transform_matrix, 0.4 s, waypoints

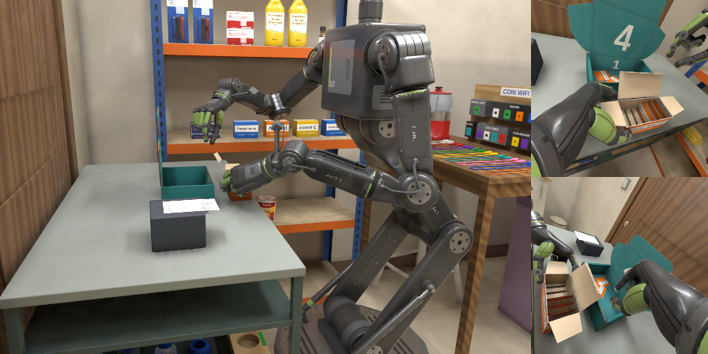R 452 -123 154, 17 35 -92, 63 68 37, 6, tips 15 31 124, 15 62 125, 7 43 74, -10 40 66, -22 39 59. L 381 9 46, -3 -79 -62, -100 0 4, 54, tips 15 -12 124, 24 -80 126, 6 -81 125, -10 -43 56, -22 -42 51. Base. Camera 593 1127 372, -24 -94 -26, -97 24 2
right matrix: -0.758 0.631 0.167 0.452 0.644 0.682 0.346 -0.123 0.105 0.370 -0.923 0.154; gripper: 0.006; thumb: 0.015 0.031 0.124; index: 0.015 0.062 0.125; middle: 0.007 0.043 0.074; ring: -0.010 0.040 0.066; little: -0.022 0.039 0.059
left matrix: 0.029 -0.999 -0.027 0.381 -0.619 0.003 -0.785 0.009 0.785 0.039 -0.619 0.046; gripper: 0.054; thumb: 0.015 -0.012 0.124; index: 0.024 -0.080 0.126; middle: 0.006 -0.081 0.125; ring: -0.010 -0.043 0.056; little: -0.022 -0.042 0.051
base: 0.000 0.000 0.000

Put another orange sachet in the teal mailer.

right matrix: -0.460 0.887 0.045 0.418 0.807 0.396 0.439 -0.142 0.371 0.238 -0.898 0.139; thumb: 0.016 0.030 0.124; middle: 0.006 0.043 0.073; ring: -0.010 0.040 0.065
left matrix: 0.031 -0.999 -0.024 0.381 -0.619 0.000 -0.785 0.009 0.785 0.039 -0.619 0.045; gripper: 0.039; thumb: 0.015 -0.030 0.122; index: 0.024 -0.073 0.125; middle: 0.005 -0.072 0.123; ring: -0.010 -0.042 0.056; little: -0.021 -0.041 0.051
